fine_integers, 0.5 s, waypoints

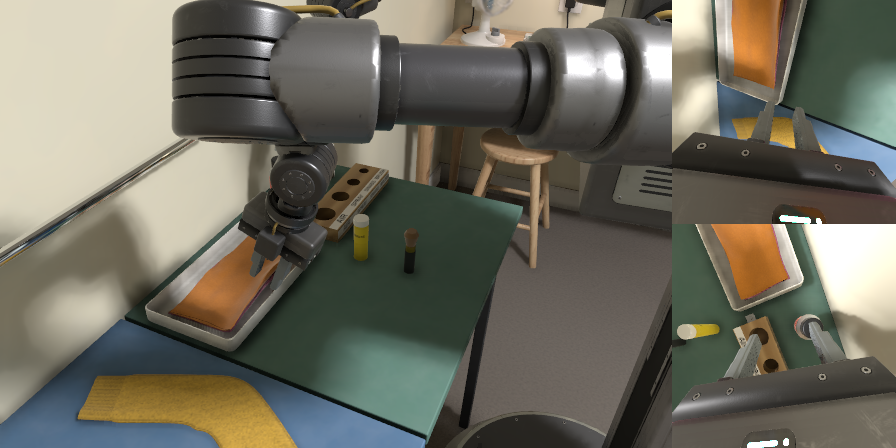R 637 -153 158, 15 36 -92, 96 -27 5, 67. L 530 200 144, 35 -4 -94, -93 10 -35, 26. Base. Camera 198 786 685, 29 -77 -56, -94 -34 -1
63735,-15310,15767,-23008,-17698,-5039,6746,53004,20003,14365,-19206,21388,-3888,2627,0,0,0

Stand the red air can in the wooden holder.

67603,-17725,15767,-22617,-16992,-5153,6747,53098,20139,14284,-19167,21330,-3963,2627,-38,1,3
